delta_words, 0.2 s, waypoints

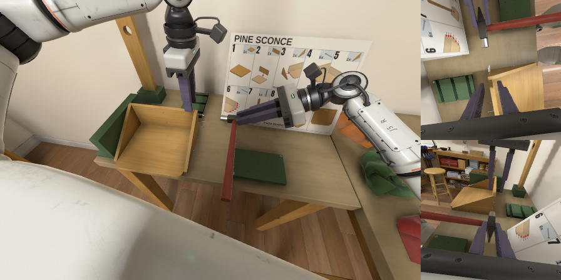R 99 318 339, -86 50 14, 17 0 99, 21. L -64 284 369, -1 100 1, -19 1 -98, 33. Base. Head 20 52. Camera 415, 0 79 62, 100 0 0

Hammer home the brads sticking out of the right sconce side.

R right 1 up 1 near 1 tipaway 0 close 21 L left 48 down 2 away 7 tipaway 0 close 2 B500500500 E499500
